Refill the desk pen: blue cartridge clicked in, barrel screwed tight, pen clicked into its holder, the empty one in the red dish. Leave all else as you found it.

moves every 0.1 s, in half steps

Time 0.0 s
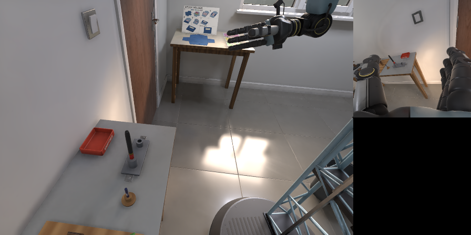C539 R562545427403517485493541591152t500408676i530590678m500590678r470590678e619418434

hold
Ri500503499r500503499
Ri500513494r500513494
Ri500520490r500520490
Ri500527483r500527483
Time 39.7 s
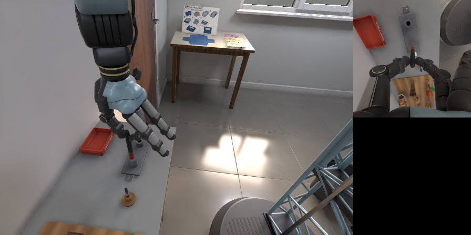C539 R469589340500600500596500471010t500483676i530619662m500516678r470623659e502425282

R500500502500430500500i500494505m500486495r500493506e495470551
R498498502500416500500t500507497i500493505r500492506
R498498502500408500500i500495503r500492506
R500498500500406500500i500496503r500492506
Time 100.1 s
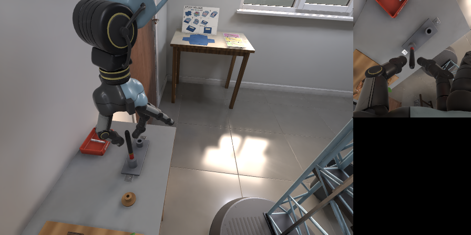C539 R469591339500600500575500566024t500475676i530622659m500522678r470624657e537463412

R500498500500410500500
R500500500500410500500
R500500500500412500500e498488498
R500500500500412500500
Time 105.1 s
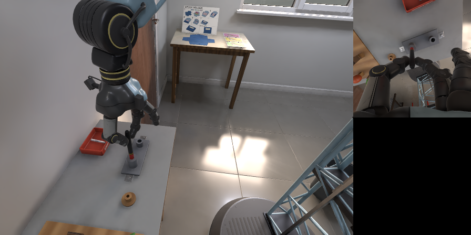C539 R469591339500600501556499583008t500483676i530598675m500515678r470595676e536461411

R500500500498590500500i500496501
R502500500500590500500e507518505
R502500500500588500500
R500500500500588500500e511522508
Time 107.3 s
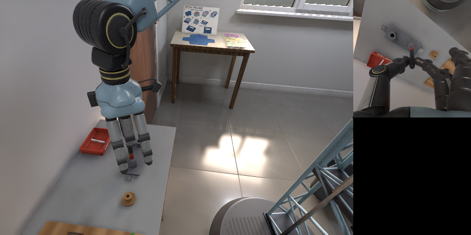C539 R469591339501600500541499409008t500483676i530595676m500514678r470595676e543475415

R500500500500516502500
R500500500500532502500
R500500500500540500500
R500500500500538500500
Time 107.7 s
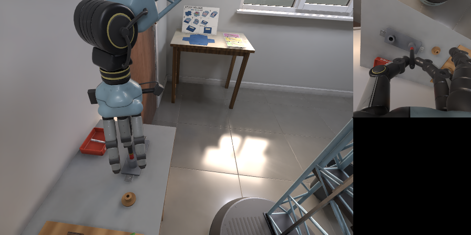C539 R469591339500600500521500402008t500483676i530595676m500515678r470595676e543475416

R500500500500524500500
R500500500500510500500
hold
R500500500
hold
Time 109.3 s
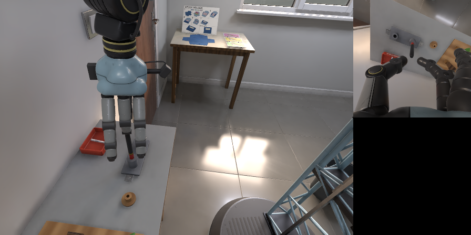C539 R472575339491600502523504403026t500475676i530607670m500524678r470608670e548466419

R550450495514458538500t500488500i500518488m500511500r500516489e562458539
R554460494516456542500t500488500i500513491m500511500r500513490e562472535
R553472492521456543500t500488500i500507494m500511500r500510492e555482532
R549478491522458541500t500491500i500503497m500508500e548492525
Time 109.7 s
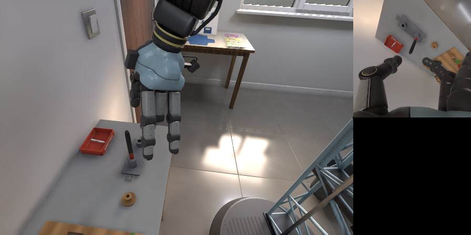C539 R482567338461592506547526416053t500461676i530622659m500537678r470623659e560460427

R543486492521464535500i500502498e537508519
R534490495518472530500r500501499e528512512
R520494497513484518500e515510508
R510498499i500504496
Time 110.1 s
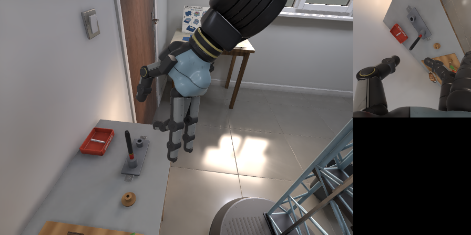C539 R487565337444583508554543428059t500458676i530622659m500540678r470624657e566461430

R502500498
hold
Ri500503497
Ri500503497
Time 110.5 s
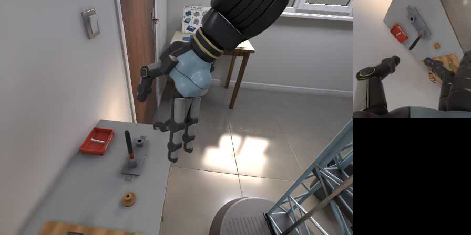C539 R487565337444583508554543428059t500458676i530621660m500540678r470624657e566461430

hold
hold
Ri500503497
hold
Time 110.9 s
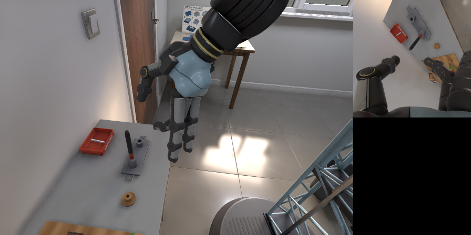C539 R487565337444583508554543428059t500458676i530620661m500540678r470624657e566461430

hold
Ri500503497
hold
Ri500503497
Ri500503497
Ri500503497
Ri500503497
hold
Ri500505496
hold
Ri500506495
Ri500505496
Ri500504496
done
